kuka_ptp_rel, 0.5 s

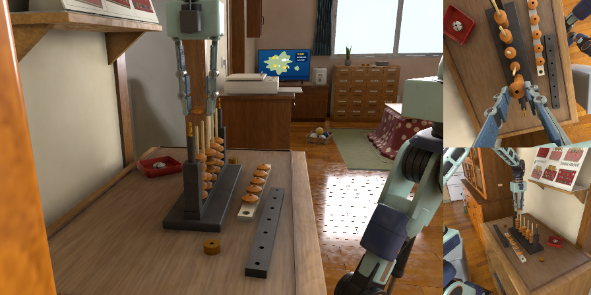R joints 50 40 32 88 -24 59 -59, 513 -260 231, 0 -1 -100, -74 67 0, 33. Torso joints 371. Base. Camera 846 346 339, -51 -81 -27, -84 54 -2

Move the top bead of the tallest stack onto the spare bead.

PTP_REL {A1 2.31, A2 -0.17, A3 -0.49, A4 1.60, A5 -0.02, A6 -1.55, A7 -2.14}
GRIP(26.3)
